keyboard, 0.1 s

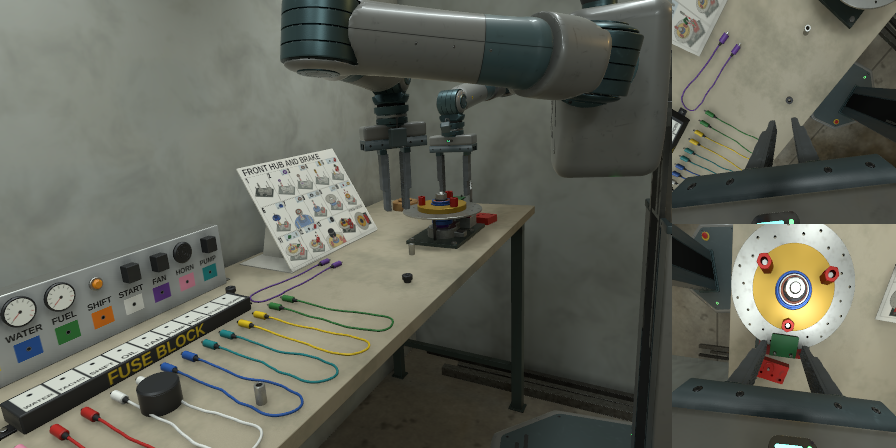R 331 276 1393, 0 100 0, -83 0 56, 62. L 109 209 973, 0 100 0, 99 0 17, 28. Base. Camera 394, -2 24 97, 100 9 0

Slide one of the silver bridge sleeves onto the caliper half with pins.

R> a6 r14 s8 q2
